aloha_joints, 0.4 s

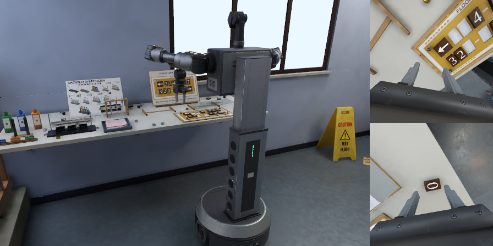R joints 94 50 -119 99 -64 -1 -18, 494 -394 60, 0 0 -100, -41 -91 0, 63. L joints 100 35 -114 121 -70 -2 117, 441 240 122, 0 0 -100, -84 -54 0, 57. Torso joints 801. Base. Camera -1374 946 646, 87 -36 -34, -38 -92 -1
[1.741, 0.610, -1.994, 2.111, -1.222, -0.042, 2.034, 0.52, 1.640, 0.868, -2.081, 1.724, -1.114, -0.020, -0.308, 0.57, 0.801, 0.000, 0.000, 0.000]

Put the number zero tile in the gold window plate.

[1.741, 0.609, -1.993, 2.110, -1.222, -0.042, 2.035, 0.52, 1.617, 0.867, -2.083, 1.711, -1.096, -0.031, -0.319, 0.57, 0.801, 0.000, 0.000, 0.000]
